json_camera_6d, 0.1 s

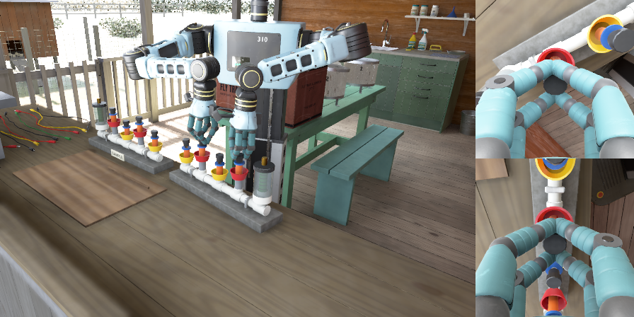R -113 -64 1150, -8 89 45, 71 -27 66, 0, tips 19 -4 129, 19 5 131, -19 5 131, -19 -4 130. L 6 -12 1038, -10 92 38, -28 -39 88, 0, tips 19 3 129, 19 -6 130, -19 -4 130, -19 5 130. Base. Camera 1465, 3 -92 -40
{"right": {"position": [-0.113, -0.064, 1.150], "rotation": [-0.703, -0.377, 0.603, 0.706, -0.269, 0.655], "gripper": 0.000, "thumb": [0.019, -0.004, 0.129], "index": [0.019, 0.005, 0.131], "middle": [-0.019, 0.005, 0.131], "ring": [-0.019, -0.004, 0.130]}, "left": {"position": [0.006, -0.012, 1.038], "rotation": [-0.956, 0.012, -0.294, -0.276, -0.389, 0.879], "gripper": 0.000, "thumb": [0.019, 0.003, 0.129], "index": [0.019, -0.006, 0.130], "middle": [-0.019, -0.004, 0.130], "ring": [-0.019, 0.005, 0.130]}, "base": [0.000, 0.000, 0.000]}

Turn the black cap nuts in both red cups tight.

{"right": {"position": [-0.113, -0.063, 1.150], "rotation": [-0.082, -0.483, 0.872, 0.996, -0.013, 0.086], "gripper": 0.000, "thumb": [0.018, 0.025, 0.108], "index": [0.019, -0.036, 0.093], "middle": [-0.019, -0.037, 0.091], "ring": [-0.019, 0.037, 0.092]}, "left": {"position": [0.007, -0.012, 1.037], "rotation": [-0.907, -0.263, 0.327, 0.406, -0.354, 0.842], "gripper": 0.000, "thumb": [0.018, -0.025, 0.108], "index": [0.019, 0.036, 0.093], "middle": [-0.019, 0.037, 0.092], "ring": [-0.019, -0.035, 0.092]}, "base": [0.000, 0.000, 0.000]}
